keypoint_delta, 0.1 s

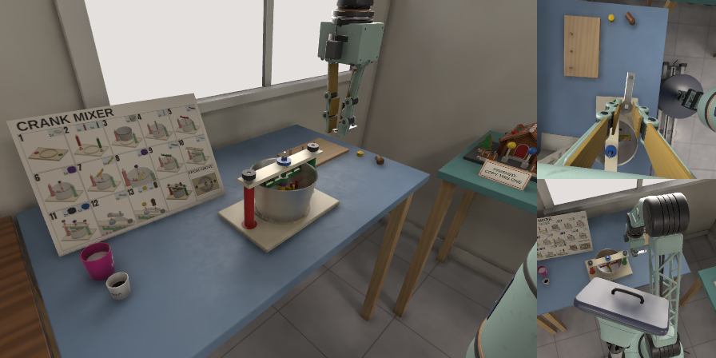R 189 267 740, 2 100 2, 63 0 -77, 26. Base. Camera 488, 2 51 86, 100 -3 0

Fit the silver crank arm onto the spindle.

R446491470500499486489499504
